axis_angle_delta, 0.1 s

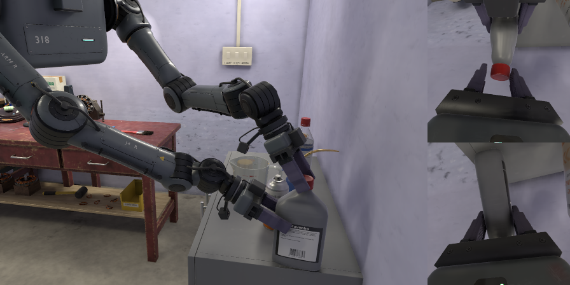R 677 97 114, 88 22 -42, -24 97 0, 56. L 710 102 220, 56 3 -83, -5 100 0, 51. Base. Camera 849 -547 520, -47 82 -32, 86 50 1

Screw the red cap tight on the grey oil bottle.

right position: 0.0 0.0 0.0; rotation: 0.95 0.24 -0.20 0.2; gripper: 4.5
left position: 0.1 0.1 0.0; rotation: 0.02 -0.01 1.00 20.6
base: 0.0 0.0 0.0
